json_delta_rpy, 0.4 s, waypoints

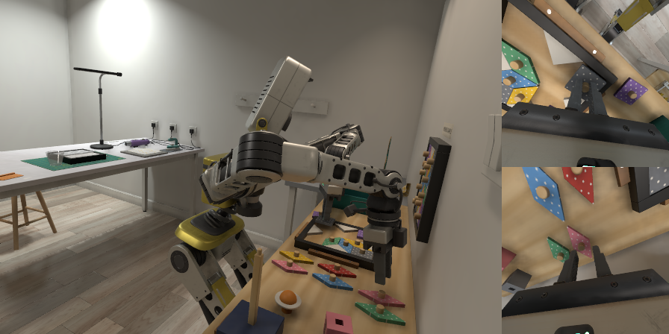R 490 -198 856, 18 -4 -98, 22 97 1, 28. L 286 82 853, -1 0 -100, -47 88 0, 13. Base. Camera 486 -866 1214, -46 86 -23, 87 49 9

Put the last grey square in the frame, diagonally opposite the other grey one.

{"right": {"position": {"x": 4.0, "y": -9.1, "z": -13.0}, "rotation": {"roll": 0.0, "pitch": 0.2, "yaw": 0.2}}, "left": {"position": {"x": 0.0, "y": 0.3, "z": -2.7}, "rotation": {"roll": 0.0, "pitch": -0.3, "yaw": -0.2}, "grip": 0.00}, "base": {"forward": -0.1, "left": 0.0, "turn_left": 0.0}}
